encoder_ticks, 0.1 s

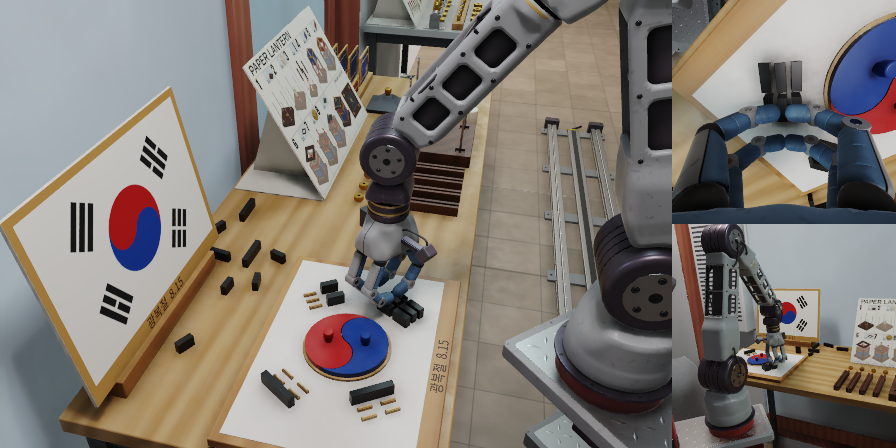R joints 43 8 136 0 37 -53, 577 -238 34, -1 1 -100, 98 19 0, 4, tips 18 -11 131, 18 9 131, -18 7 130, -18 -6 130. Torso joints 248. Base. Camera 1004 362 666, -41 -72 -57, -87 49 0
2535,2136,3591,2048,2470,1440,4,18,-11,131,18,9,131,-18,7,130,-18,-6,130,248,0,0,2048

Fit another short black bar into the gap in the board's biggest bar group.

2535,2136,3592,2048,2469,1440,6,18,-12,131,18,10,131,-18,8,129,-18,-7,130,248,0,0,2048
